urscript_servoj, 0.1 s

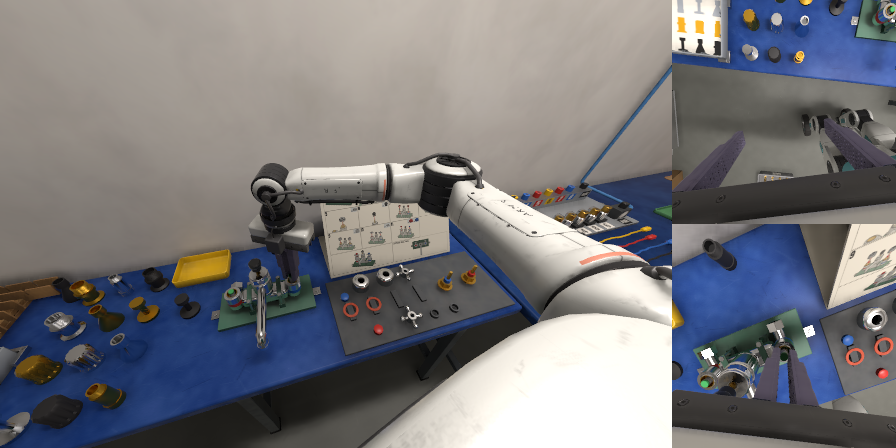R joints 83 27 -88 85 -97 88 -77, 510 -120 107, 0 0 -100, -70 -71 0, 13. L joints 111 80 -80 122 -70 113 -134, 320 360 311, 0 0 -100, 0 -100 0, 128. Torso joints 372. Base. Head -30 40. Camera 144 -42 571, 66 -38 -64, -50 -87 0
servoj([1.4407, 0.4677, -1.5432, 1.4789, -1.6857, 1.5290, -1.3508]) # right
rq_move(229) # right
servoj([1.9329, 1.3987, -1.4011, 2.1243, -1.2204, 1.9764, -2.3358]) # left
rq_move(0) # left
set_torso([0.372])
set_base([0.000, 0.000, 0.0000])
set_head([-0.5212, 0.6991])

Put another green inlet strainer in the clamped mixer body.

servoj([1.4326, 0.4667, -1.5472, 1.4765, -1.6928, 1.5205, -1.3518]) # right
rq_move(233) # right
set_head([-0.5187, 0.6985])
